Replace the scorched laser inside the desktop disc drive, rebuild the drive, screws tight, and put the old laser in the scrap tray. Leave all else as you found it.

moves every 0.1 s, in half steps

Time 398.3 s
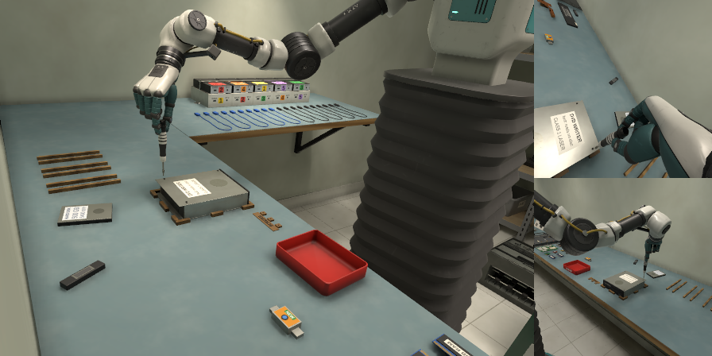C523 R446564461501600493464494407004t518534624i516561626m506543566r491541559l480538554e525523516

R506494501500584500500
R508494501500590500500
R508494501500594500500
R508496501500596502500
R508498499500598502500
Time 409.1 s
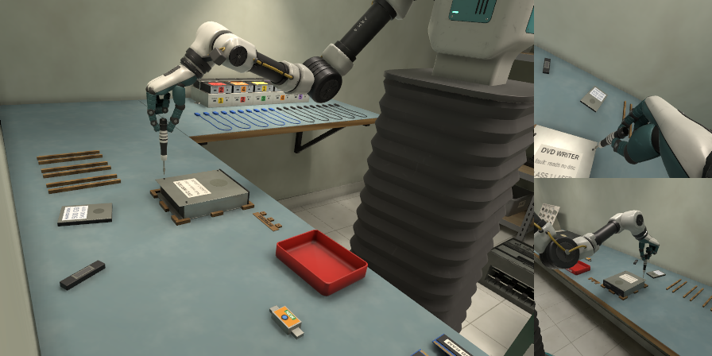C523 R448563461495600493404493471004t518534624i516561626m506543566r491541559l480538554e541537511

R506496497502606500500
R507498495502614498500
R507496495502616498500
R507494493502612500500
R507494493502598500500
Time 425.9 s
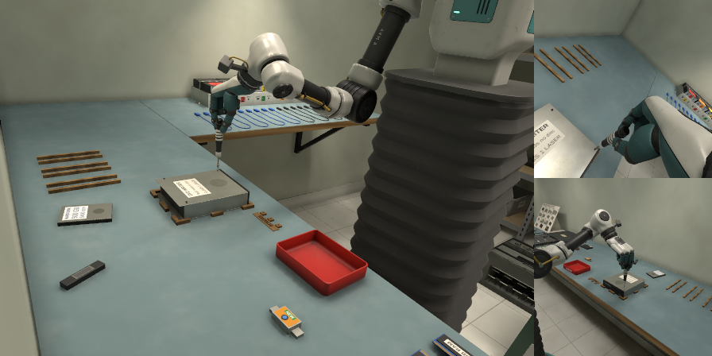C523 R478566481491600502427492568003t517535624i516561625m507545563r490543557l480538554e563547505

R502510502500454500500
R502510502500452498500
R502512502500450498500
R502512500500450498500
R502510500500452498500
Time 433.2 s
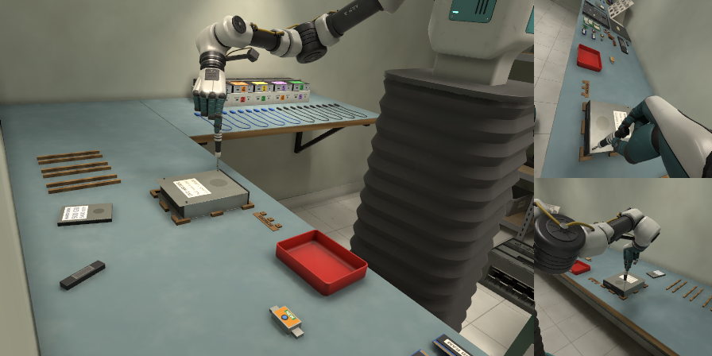C523 R476566480504600492507492401004t518535624i515562625m507544566r491541558l480539554e534516554

R502496500
R502490500500504500500
R502488500502530500500
R504488502502556500500
R506492503500568500500
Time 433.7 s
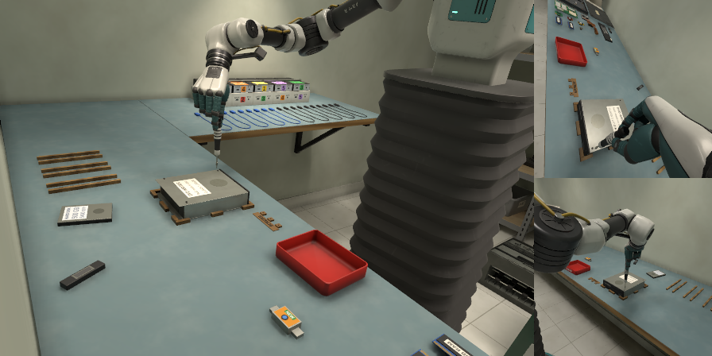C523 R475564481503600493480494402004t518534624i515562625m507544566r491541558l480539554e535512561

R506494501498570502500
R506494499498568502500
R506496499500570500500
R504496499500574500500
R504496499500578500500
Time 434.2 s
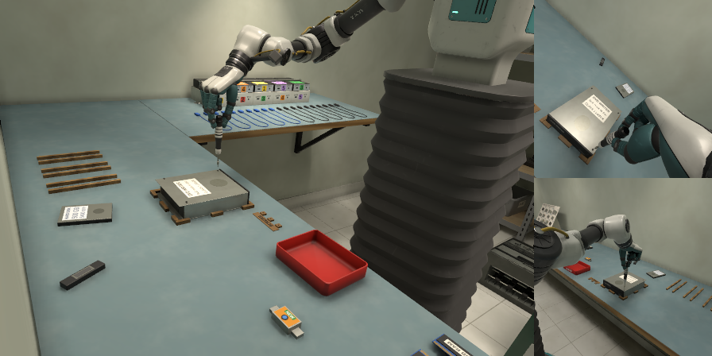C523 R476563481497600492425492434004t518534624i515562625m507544566r491541558l480539554e545516565

R504496499500584500500
R504496499502590500500
R504498499502596500500
R507498495502600500500
R507500493502604498500
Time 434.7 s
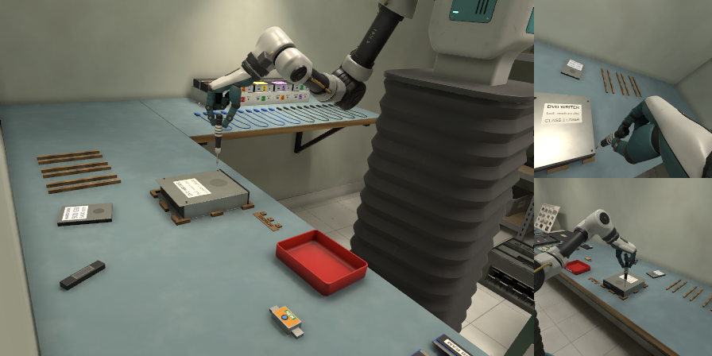C523 R477563482492600496401492512004t518534624i515562625m507544566r491541558l480539554e562544534

R507500493502606498500
R507498493502606498500
R505498493502606498500
R505496493502576498500
R503496494502536498500
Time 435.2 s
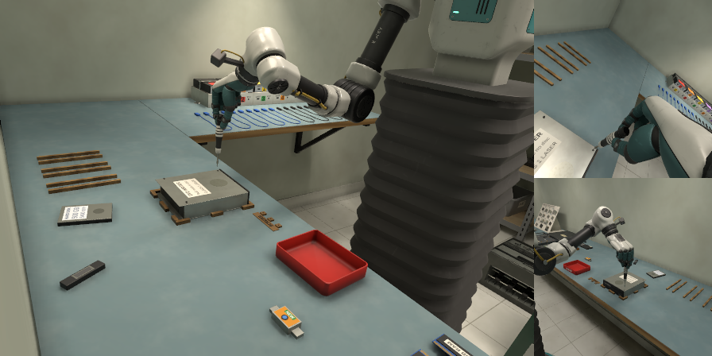C523 R478563481492600503441492580004t518534624i515562625m507544566r491541558l480539554e560546501

hold
hold
hold
hold
R504504497502500500500
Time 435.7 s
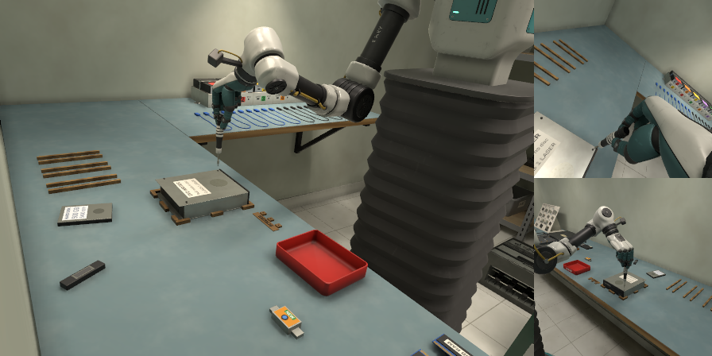C523 R478563481493600504442492581004t518534624i515562625m507544566r491541558l480539554e560545499

R504510497
R504510499502500500500
R502506500
hold
hold
hold
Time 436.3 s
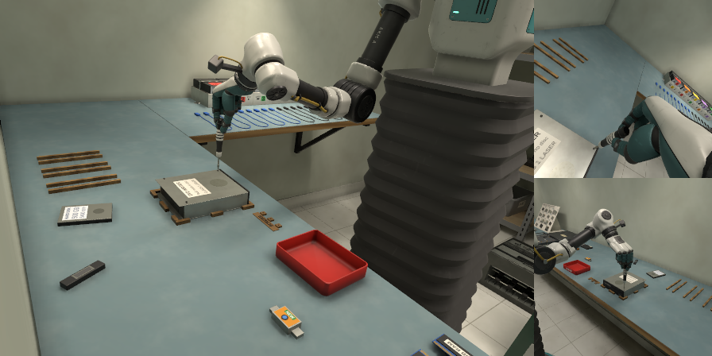C523 R479565481492600505442491581004t518534624i515562625m507544566r491541558l480539554e561546499

R502500502500454500500
R501500504500410500500
R503500506500390500500
R499500506500388500500
R498500504500392502500
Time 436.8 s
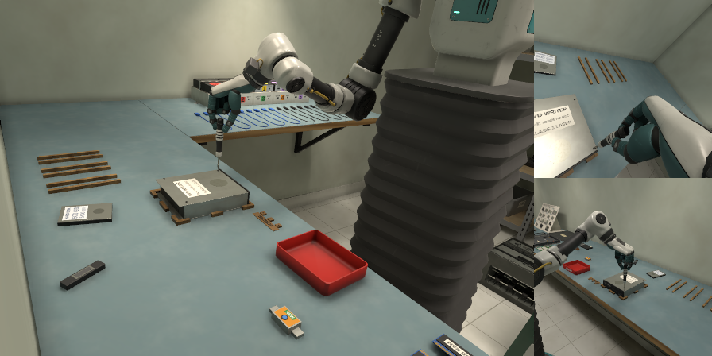C523 R478566482491600500403491524004t518535624i515562625m507544566r491541558l480539554e566548522

R498500500500396500500
R498500498498400500500
R499500496498400500500
R501500496498406498500
R499500496500418498500
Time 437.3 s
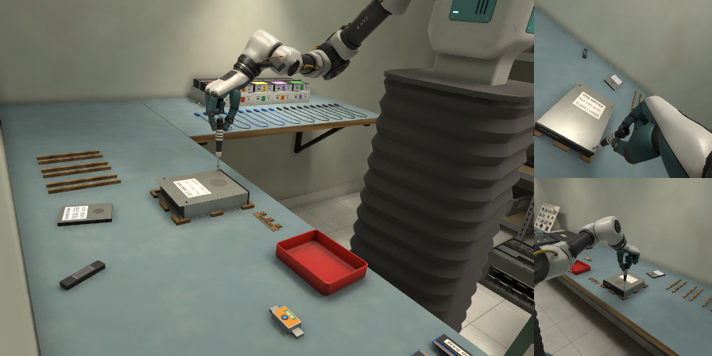C523 R477566482495600493421491439004t518535624i515562625m507544566r491541558l480539554e551524562

R497500496500426498500
R497500496498430500500
R496500498498432500500
R496500498500432500500
R496500498500428498500
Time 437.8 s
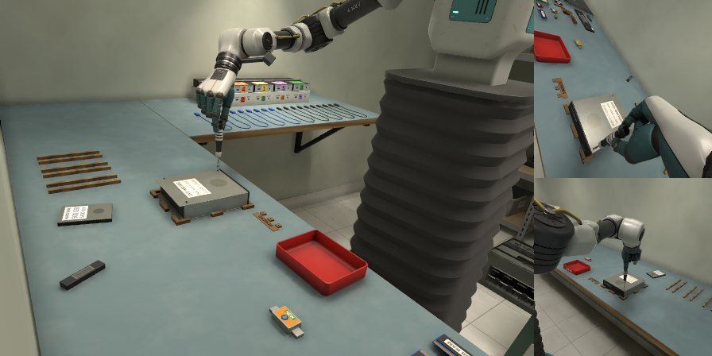C523 R476566481500600491473492404004t518535624i515562625m507544566r491541558l480539554e538510565

R499500496500422498500
R499500492498418498500
R501500490498412500500
R503498492500414500500
R503494492500444498500
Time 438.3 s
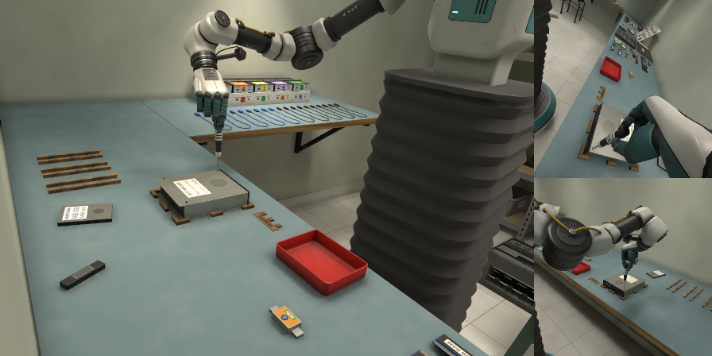C523 R476565480506600493544491410004t518535624i515562625m507544566r491541558l480539554e529520541

R502490496500482498500
R504488502502532500500
R505488507502570502500
R507490507500584500500
R505492505498582500500
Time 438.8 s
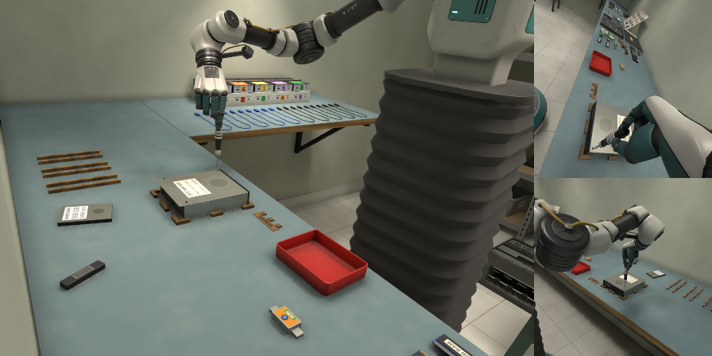C523 R476564481504600493515492401004t518534624i515562625m507544566r491541558l480539554e533515554

R504494501500578500500
R504496497500572502500
R507496495498568502500
R506496497498566500500
R506496499498566500500
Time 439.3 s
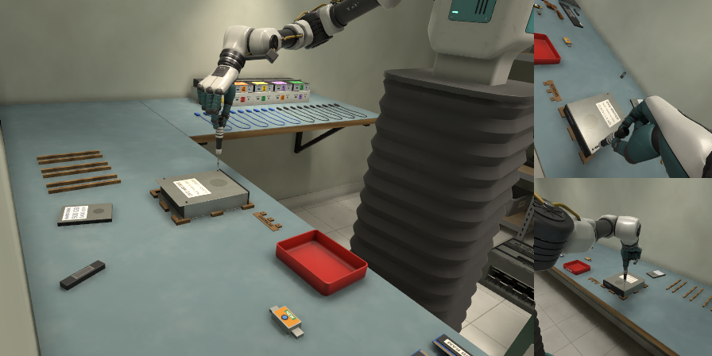C523 R477563481499600491452492412004t518534624i515562625m507544566r491541558l480539554e540507568

R504496499500568502500
R504496499500572502500
R504496499500578500500
R502496498502586500500
R502496496502590500500
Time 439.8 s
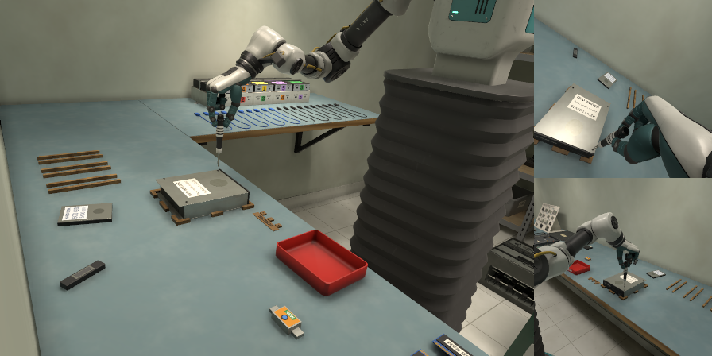C523 R477563482493600493408491462004t518534624i515562625m507544566r491541558l480539554e555532554

R505498495502594500500
R505500495502596498500
R507500493502602498500
R505498491502608498500
R505498491502610498500
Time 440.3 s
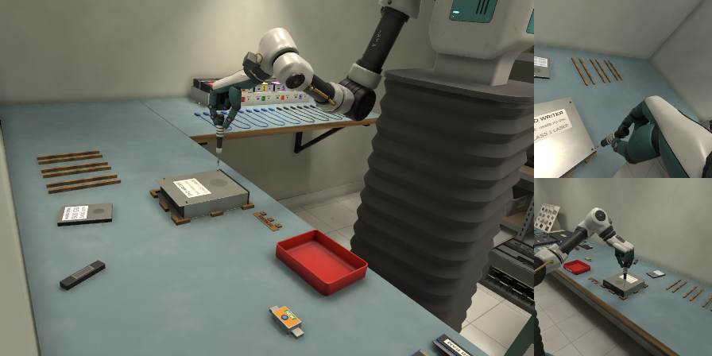C523 R478563481491600501413491548004t518534624i515562625m507544566r491541558l480539554e565548512

R503496490502596500500
R503496494502554500500
hold
hold
hold
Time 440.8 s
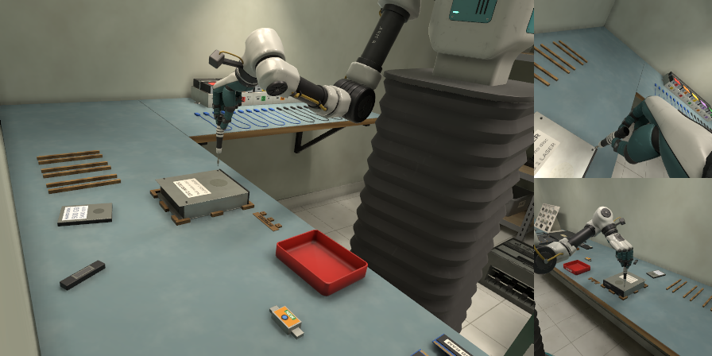C523 R479563481492600505442491581004t518534624i515562625m507544566r491541558l480539554e560546499

R502496498
hold
R502504498
R502512500498500498500
R502512500
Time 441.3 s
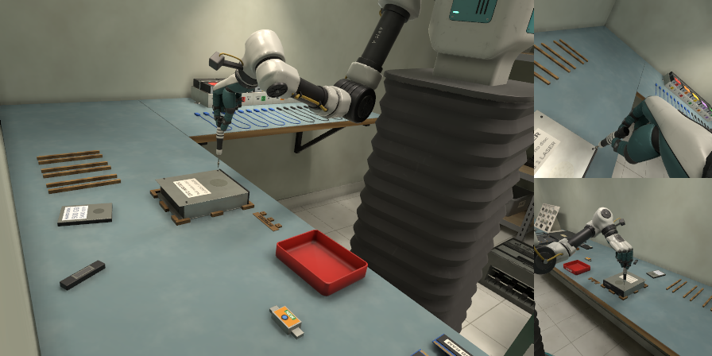C523 R479564480493600505441492581004t518534624i515562625m507544566r491541558l480539554e560546499

R502506500
R502502500
hold
hold
R502500500500454500500
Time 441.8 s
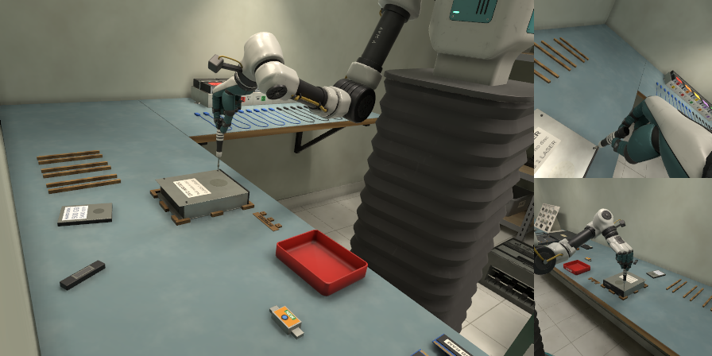C523 R479565480493600504439492579004t518534624i515562625m507544566r491541558l480539554e560546500

R499500504500410500500
R501500506500390500500
R499500506500390502500
R498500504500392502500
R498500500500396500500
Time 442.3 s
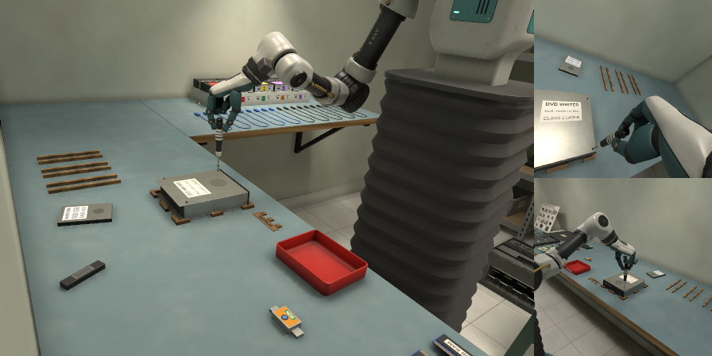C523 R477565482492600497400491496004t518534624i515562625m507544566r491541558l480539554e564546531

R499498496500400500500
R499500496498400498500
R499500496498408498500
R499498496498420500500
R499500496498426500500
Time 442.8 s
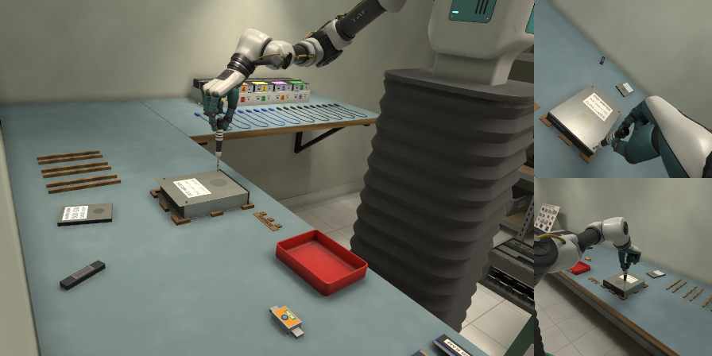C523 R477565482497600492435492424004t518534624i515562625m507544566r491541558l480539554e547519564

R497500496500428498500
R497500496500430498500
R497500496500430500500
R497500496498428500500
R499500496498422500500
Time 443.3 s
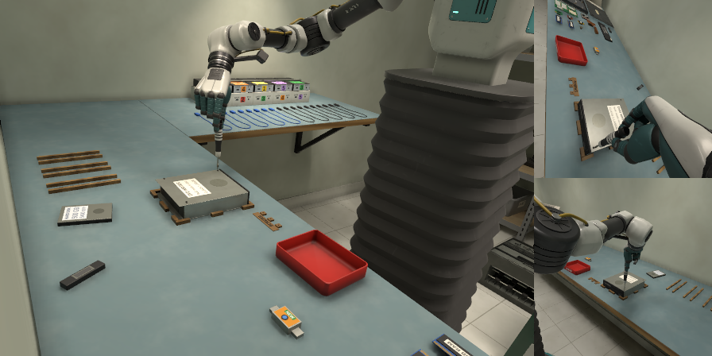C523 R476565481502600492493492401004t518534624i515562625m507544566r491541558l480539554e536512561

R501500494500416500500
R501500492500410500500
R501498490500414498500
R503494492500446498500
R504490497500486498500
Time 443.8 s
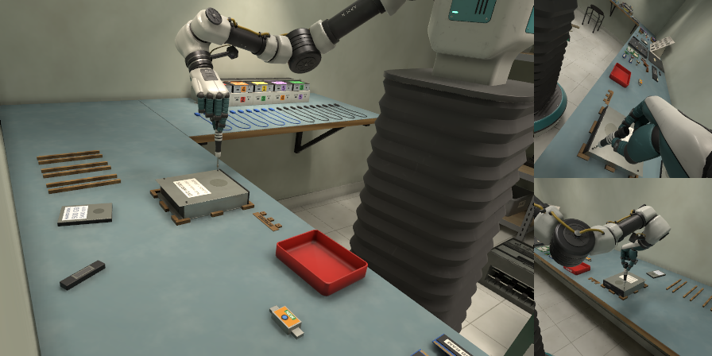C523 R476565480507600495552492415004t518534624i515562625m507544566r491541558l480539554e528521537

R504488502500536500500
R503488506502574502500
R505490507500584500500
R506492503498580500500
R504496501500576500500
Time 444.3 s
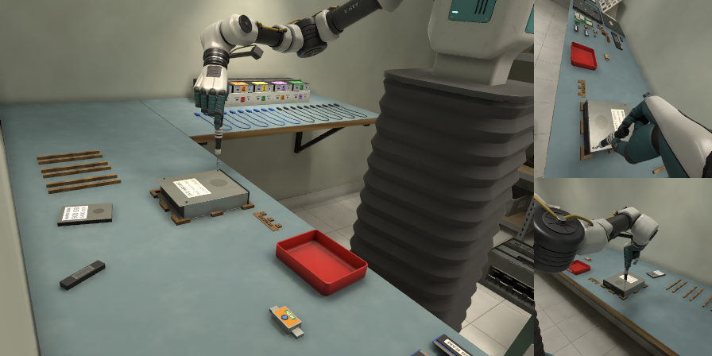C523 R476564482503600493493493401004t518534624i515562625m507544566r491541558l480539554e534513558

R506496499500572502500
R504496497498568502500
R506496497498568500500
R506496499498570500500
R504496499500570502500
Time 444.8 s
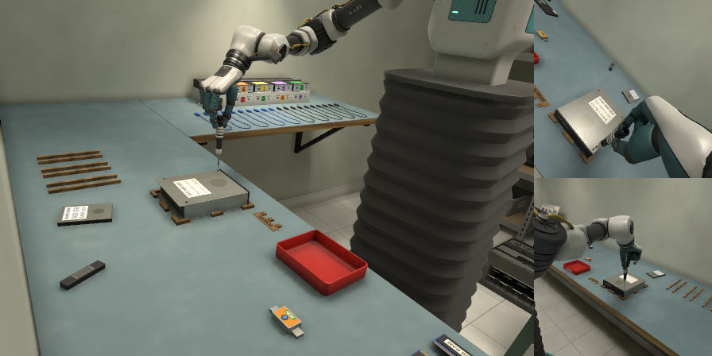C523 R477563482498600492435492424004t518534624i515562625m507544566r491541558l480539554e542511568

R504496499500576502500
R504496497500584500500
R504498499502592500500
R504498497502594500500
R505498495502596500500
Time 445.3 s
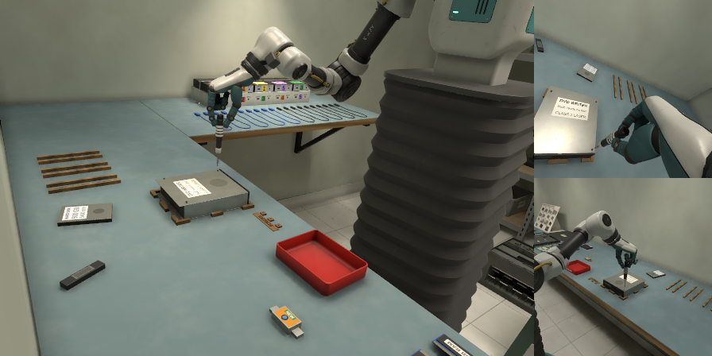C523 R478563482492600495401491492004t518534624i515562625m507544566r491541558l480539554e560540543

R505498495502600498500
R507498493502606498500
R505498491502610498500
R505498491502608498500
R503496492502578498500
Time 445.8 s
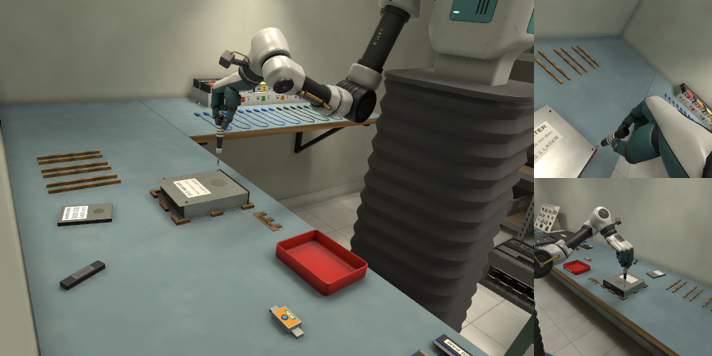C523 R479563481492600504435492576004t518534624i515562625m507544566r491541558l480539554e562547504

R503496494502536498500
hold
hold
R504496501500500500500
hold
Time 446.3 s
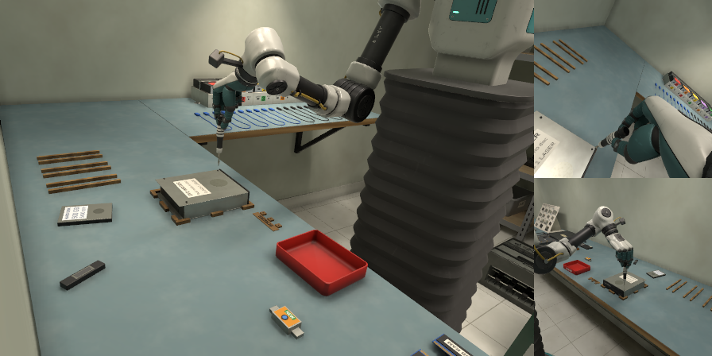C523 R479563481492600505442492581004t518534624i515562625m507544566r491541558l480539554e560545499

R502500498
R500506498
R500512500498498500500
R502510500
R502504500
